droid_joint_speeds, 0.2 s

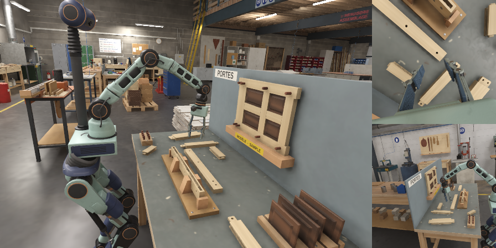R joints 2 39 2 84 -5 65 -53, 559 -23 121, -13 -6 -99, -82 57 8, 62. Torso joints 324. Base. Camera 109 -1151 564, 31 90 -30, 95 -31 4

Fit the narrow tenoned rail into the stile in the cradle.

[-0.33, 0.49, -0.20, -0.79, 0.18, 0.56, 1.14, 0.55, 0.000, 0.000, 0.000, 0.00]
